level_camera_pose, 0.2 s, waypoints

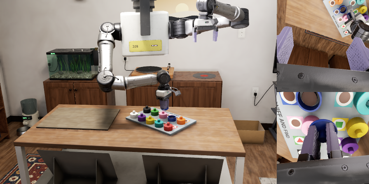R 133 595 1614, 3 100 0, -54 1 -84, 15. L 336 203 1526, 0 100 0, -100 0 -6, 94. Base. Camera 705, -1 30 95, 100 3 0
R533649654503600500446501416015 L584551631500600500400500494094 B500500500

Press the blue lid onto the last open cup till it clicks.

R542654652508600498446503416008
